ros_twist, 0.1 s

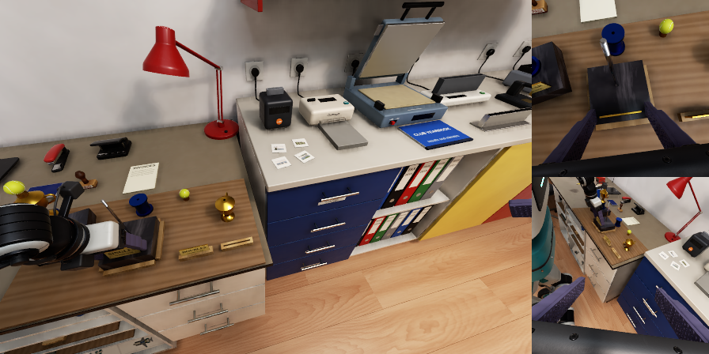R 272 -277 1078, 38 67 -64, 92 -37 15, 128. L 378 373 815, 37 12 -92, 31 -95 0, 87. Base. Camera 152 6 1298, 72 5 -69, 7 -100 0

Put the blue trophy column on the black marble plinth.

right_twist: {linear: {x: 0.000, y: 0.000, z: 0.000}, angular: {x: 0.00, y: 0.00, z: 0.00}}
right_gripper: {position: 0.128}
left_twist: {linear: {x: -0.012, y: -0.008, z: 0.112}, angular: {x: 0.00, y: 0.00, z: 0.00}}
left_gripper: {position: 0.070}
cmd_vel: {linear: {x: 0.000, y: 0.000}, angular: {z: 0.00}}
